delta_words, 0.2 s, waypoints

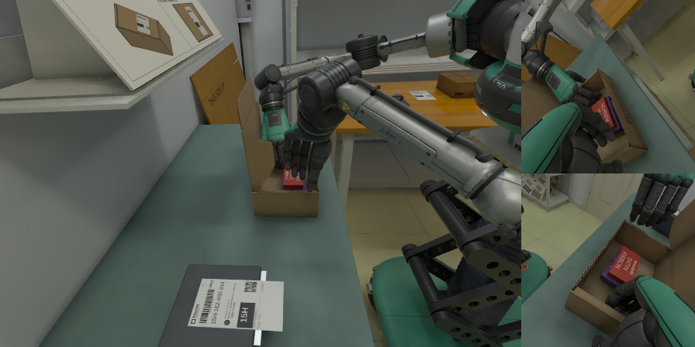R 52 379 663, 20 98 9, -5 10 -99, 31, tips 15 24 125, 21 70 126, 4 70 125, -12 71 121, -27 73 109. L 74 305 450, -13 99 -8, -3 -9 -100, 25, tips 15 -27 125, 21 -67 125, 4 -68 125, -12 -68 122, -28 -70 109. Base. Camera 1201, -4 54 84, 100 7 0

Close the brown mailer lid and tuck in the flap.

R right 4 down 17 away 6 tipaway 2 tipright 2 open 5t500500500i500500500m500510505r499500500l500500500 L left 2 down 2 tipaway 0 open 1t500500500i500500500m500500500r500500500l500500500 B500500500
